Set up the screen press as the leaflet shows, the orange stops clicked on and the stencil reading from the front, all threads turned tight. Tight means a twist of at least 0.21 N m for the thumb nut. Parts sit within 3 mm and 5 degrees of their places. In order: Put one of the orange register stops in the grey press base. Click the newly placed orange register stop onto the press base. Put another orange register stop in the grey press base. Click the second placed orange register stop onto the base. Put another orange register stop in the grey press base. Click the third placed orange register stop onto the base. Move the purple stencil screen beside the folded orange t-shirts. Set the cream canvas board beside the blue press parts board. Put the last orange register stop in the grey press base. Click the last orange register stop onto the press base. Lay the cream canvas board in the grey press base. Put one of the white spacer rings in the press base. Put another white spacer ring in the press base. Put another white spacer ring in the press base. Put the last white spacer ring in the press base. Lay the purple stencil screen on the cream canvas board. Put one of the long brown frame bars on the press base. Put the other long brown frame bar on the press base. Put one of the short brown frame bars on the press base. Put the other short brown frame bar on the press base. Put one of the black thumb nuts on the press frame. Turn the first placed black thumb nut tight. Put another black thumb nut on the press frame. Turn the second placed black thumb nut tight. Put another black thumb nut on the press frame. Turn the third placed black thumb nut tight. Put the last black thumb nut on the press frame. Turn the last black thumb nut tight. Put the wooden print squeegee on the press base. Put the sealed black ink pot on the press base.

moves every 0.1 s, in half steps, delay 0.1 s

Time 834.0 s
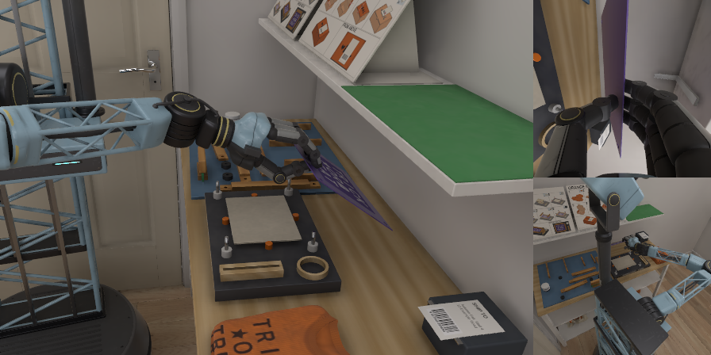C527 R524602474593532516532405506000t500483673i530501677m500502677r470503676e370567391

R510498473 B485500500
R510498473e494486501 B486500500
R508498474e495482503 B487500500
R506500475e494490501 B487500500
R507500477e496498500 B488500500
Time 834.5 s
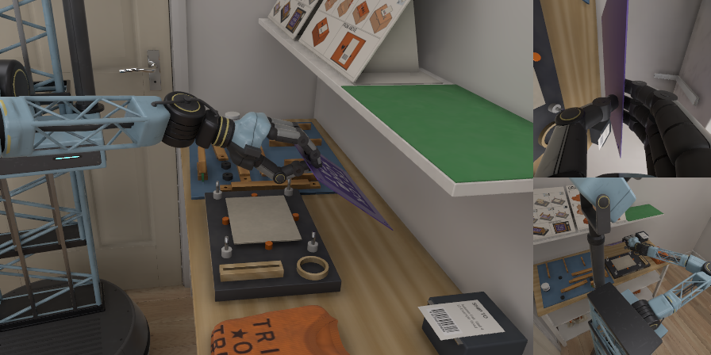C527 R524602474593532516532405506000t500483673i530501677m500502677r470503676e365564399

R505498481e496498500 B489500500
R505500481e496498500 B490500500
R506500483e497502499 B491500500
R505498485 B492500500
R503500486 B493500500
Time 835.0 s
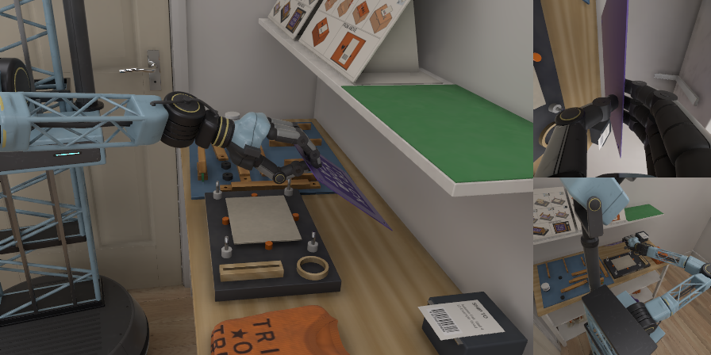C527 R524602475593532516532405506000t500483673i530501677m500502677r470503676e361563404

R503500489 B494500500
R502498492 B495500501
R503498493 B497500501
R500498496 B498500500
R501500497
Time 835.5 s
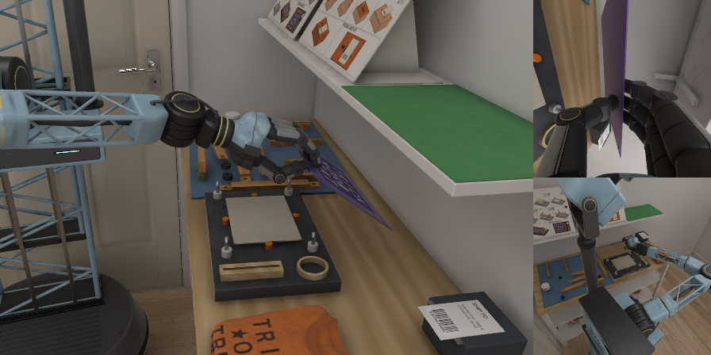C527 R524602475593532516532405506000t500483673i530501677m500502677r470503676e360563407

hold
hold
hold
hold
hold
Re501520497
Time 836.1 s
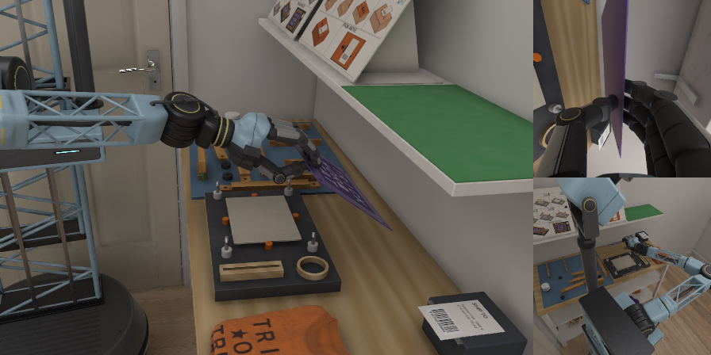C527 R524602475593532516532405506000t500483673i530501677m500502677r470503676e360563407

Re495540491
Re498550492
Re498554492
Re501556495
Re502558496
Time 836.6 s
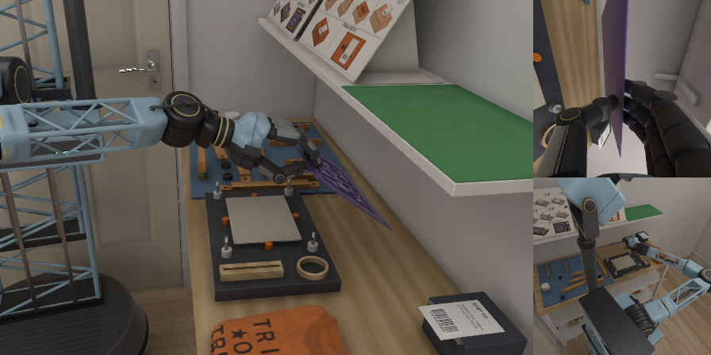C527 R524602475593533516532405506000t500483673i530501677m500502677r470503676e360572406

Re503560498
Re501562497
Re502560499
Re503564501
Re508570505
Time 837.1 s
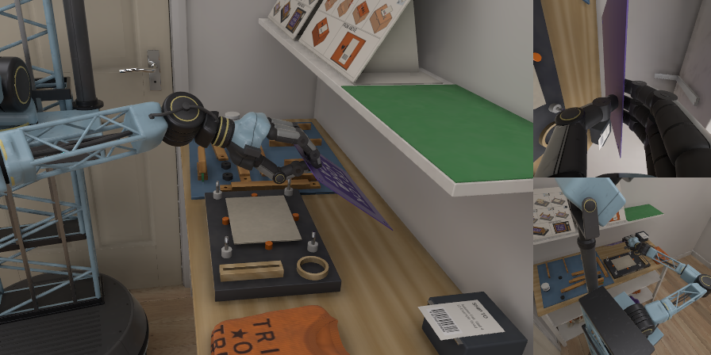C527 R524602475593533516532405506000t500483673i530501677m500502677r470503676e360586405

Re506570506
Re506550506
hold
hold
hold
